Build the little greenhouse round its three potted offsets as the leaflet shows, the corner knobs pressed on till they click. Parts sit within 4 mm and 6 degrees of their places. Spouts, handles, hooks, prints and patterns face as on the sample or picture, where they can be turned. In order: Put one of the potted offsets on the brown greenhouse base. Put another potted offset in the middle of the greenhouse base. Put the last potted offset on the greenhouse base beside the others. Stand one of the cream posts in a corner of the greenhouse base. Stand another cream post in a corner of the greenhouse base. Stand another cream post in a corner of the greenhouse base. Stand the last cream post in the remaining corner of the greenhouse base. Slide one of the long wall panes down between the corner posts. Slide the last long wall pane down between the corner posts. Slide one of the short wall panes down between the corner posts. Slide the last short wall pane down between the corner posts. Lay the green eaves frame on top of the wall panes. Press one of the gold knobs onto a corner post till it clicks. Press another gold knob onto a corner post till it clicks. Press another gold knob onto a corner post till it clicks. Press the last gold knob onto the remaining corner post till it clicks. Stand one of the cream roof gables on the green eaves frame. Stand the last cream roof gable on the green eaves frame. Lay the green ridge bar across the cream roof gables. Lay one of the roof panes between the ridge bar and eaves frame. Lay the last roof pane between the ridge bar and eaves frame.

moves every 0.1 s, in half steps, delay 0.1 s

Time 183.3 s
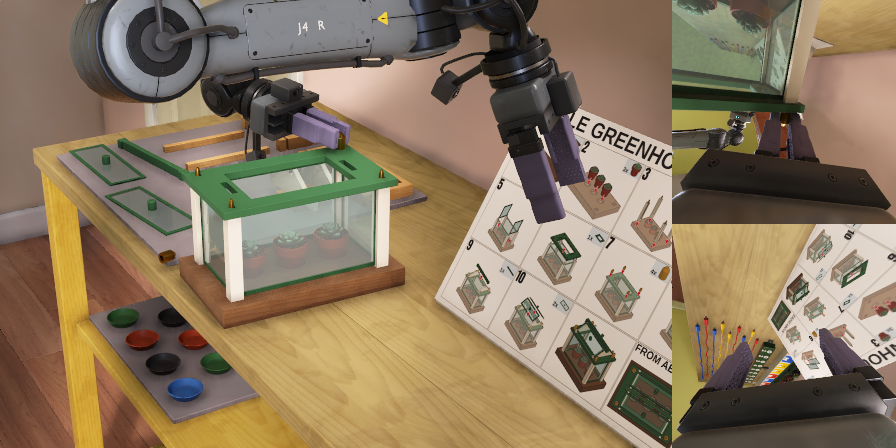C525 R557611502535592485539500592094e458561470 L501631602576512436564500577015e412551660

hold
hold
hold
hold
L503488499
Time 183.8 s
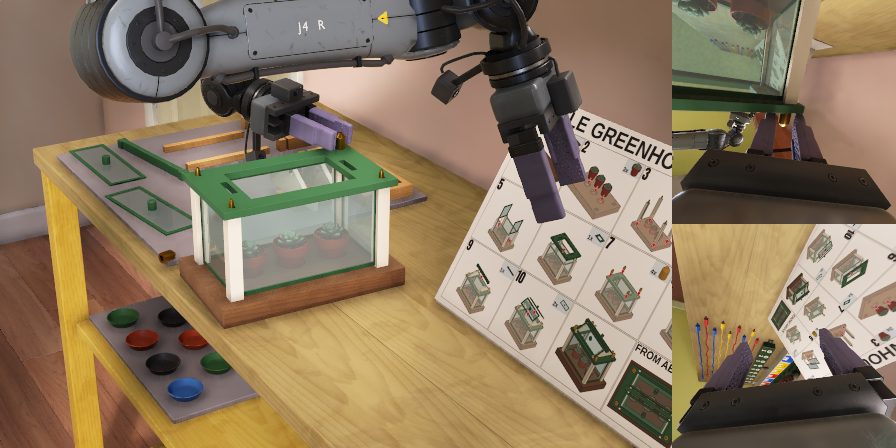C525 R557611502535592485539500592094e458561470 L501631602576513436564500577026e412551661

L504476495
L504474495
L504478495
L503488497
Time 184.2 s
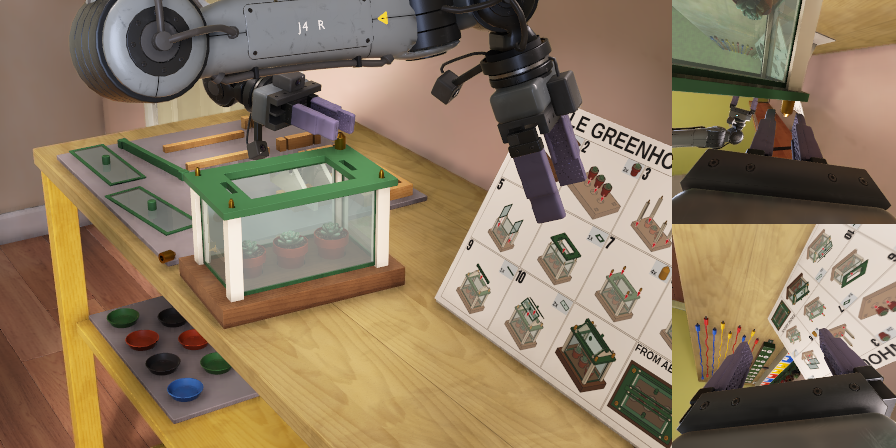C525 R557611502535592485539500592094e458561470 L502626601576513436564500577026e410549662

hold
L500500500
L500500500500500500474
hold
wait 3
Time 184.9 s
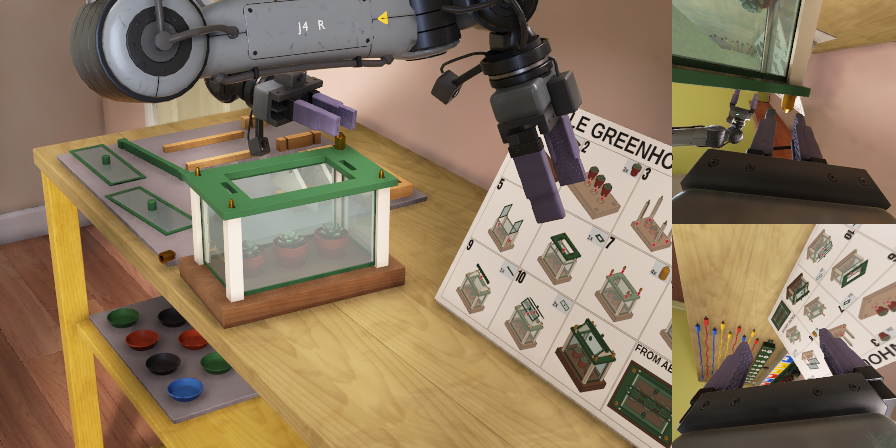C525 R557611502535592485539500592094e458561470 L503625601576513436564500577026e410548663

hold
hold
hold
L500504500
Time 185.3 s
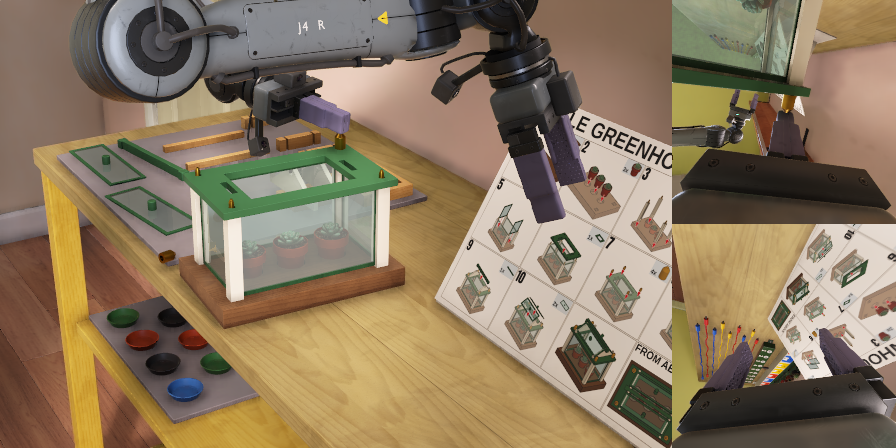C525 R557611502535592485539500592094e458561470 L503625601576513436564500577000e410548663

L497510501
L496514500501500503500
L495518502505500504500
L492524503504500506500
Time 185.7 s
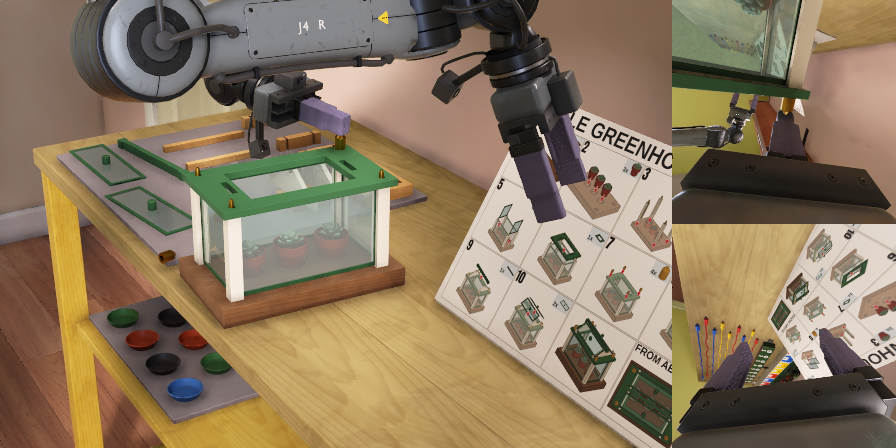C525 R557611502535592485539500592094e458561470 L503626601576513436564500577000e410549662

L490528502504500506500
L488532503506500507500
hold
hold
